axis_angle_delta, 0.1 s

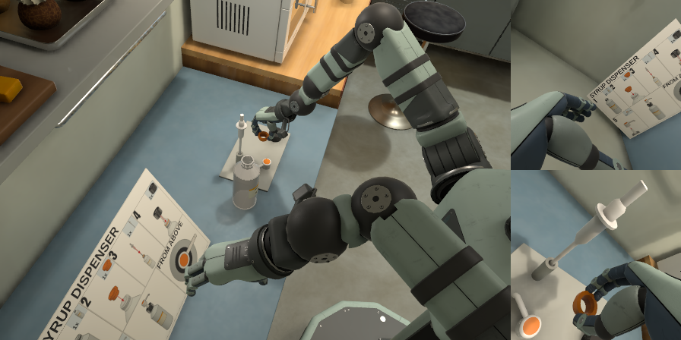R 432 -517 120, 0 0 -100, 83 -55 0, 27, tips 13 18 104, 20 58 105, 5 58 105, -9 35 48. L 502 72 438, 0 0 -100, -100 0 0, 81, tips 13 10 103, 18 -89 104, 3 -89 105, -11 -90 102. Base. Camera 494 299 989, -4 -61 -79, -100 -3 7

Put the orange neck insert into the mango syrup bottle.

right position: -1.8 2.5 4.6; rotation: 0.01 0.14 0.99 4.0; gripper: 1.2; thumb: 0.1 1.4 -0.3; index: -0.1 -0.8 -0.2; middle: 0.0 -0.7 -0.2; ring: 0.0 0.0 -0.1
left position: 0.0 0.0 0.0; rotation: -0.98 0.19 -0.05 0.1
base: 0.0 0.0 0.0
